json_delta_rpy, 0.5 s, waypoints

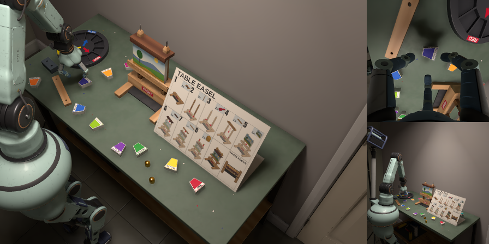R 348 191 103, 11 8 -99, 94 -32 8, 61, tips 0 -38 147, 33 19 147, -33 19 147. Base. Camera -181 -908 1304, 43 39 -81, 67 -74 0

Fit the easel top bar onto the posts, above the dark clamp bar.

{"arm": {"position": {"x": -71.5, "y": 51.1, "z": -56.8}, "rotation": {"roll": -3.4, "pitch": 8.6, "yaw": -1.8}, "thumb": {"thumb_x": 0.0, "thumb_y": -0.2, "thumb_z": 0.0}, "index": {"index_x": 0.2, "index_y": 0.2, "index_z": 0.1}, "middle": {"middle_x": -0.3, "middle_y": 0.1, "middle_z": 0.1}}, "base": {"forward": 0.1, "left": 0.1, "turn_left": 0.0}}
